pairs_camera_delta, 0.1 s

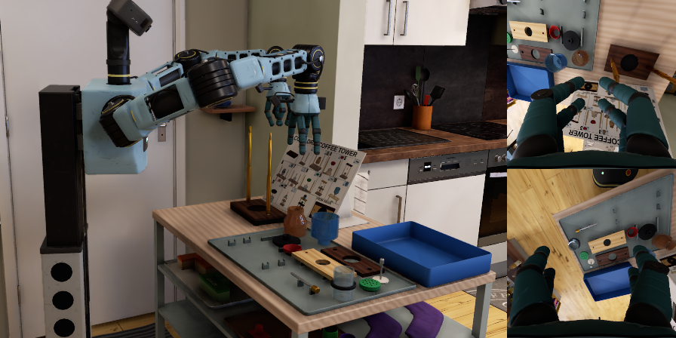R 128 -63 1555, -3 97 23, -17 -23 96, 112, tips 19 -66 131, 19 66 131, -19 66 131, -19 -66 131. L 89 -161 2055, 4 100 5, -57 -2 82, 19, tips 19 18 131, 19 -17 131, -19 -18 131, -19 18 131. Base. Camera 1509, 3 -97 -23

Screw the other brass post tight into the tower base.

R: position x=+0 y=+0 z=+0 | L: position x=-12 y=-28 z=+28 rotation rx=+8.5 ry=-11.1 rz=+1.9 grip=-1 index index_x=+0 index_y=-1 index_z=+0 middle middle_x=+0 middle_y=+0 middle_z=+0 ring ring_x=+0 ring_y=-1 ring_z=+0 | base forward=+0 left=+0 turn_left=+0.0
